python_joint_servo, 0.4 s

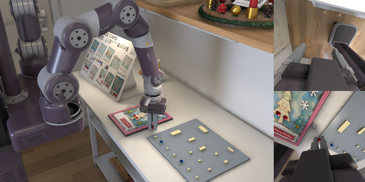R joints 0 25 38 99 -1 18 -45, 401 -190 830, 0 0 -100, 71 -70 0, 11. L joints 79 6 34 121 0 19 -80, 109 447 902, 0 -1 -100, 0 -100 1, 94. Torso joints 692. Base. Camera -91 -960 1495, 42 77 -48, 87 -49 -3
right.servo_j([0.001, 0.438, 0.659, 1.733, -0.014, 0.313, -0.779])
right.gripper.move(0.011)
left.servo_j([1.385, 0.108, 0.601, 2.113, 0.005, 0.328, -1.390])
left.gripper.move(0.094)
torso.move(0.692)
base.move(0.000, 0.000, 0.000)

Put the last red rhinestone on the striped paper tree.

right.servo_j([-0.241, 0.502, 0.608, 1.641, 0.012, 0.391, -0.561])
right.gripper.move(0.000)
left.servo_j([1.386, 0.108, 0.601, 2.112, 0.007, 0.329, -1.392])
